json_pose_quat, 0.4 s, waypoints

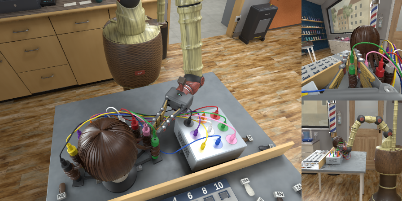R 724 -31 186, 67 -74 -2, -74 -67 0, 12. Base. Camera 1037 -115 674, -66 14 -74, 23 97 -2
{"arm": {"position": [0.724, -0.031, 0.186], "rotation": [0.285, 0.652, -0.288, 0.641], "gripper": 0.012}, "base": [0.000, 0.000, 0.000]}

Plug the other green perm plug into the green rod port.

{"arm": {"position": [0.724, -0.031, 0.168], "rotation": [0.293, 0.634, -0.274, 0.661], "gripper": 0.000}, "base": [0.000, 0.000, 0.001]}
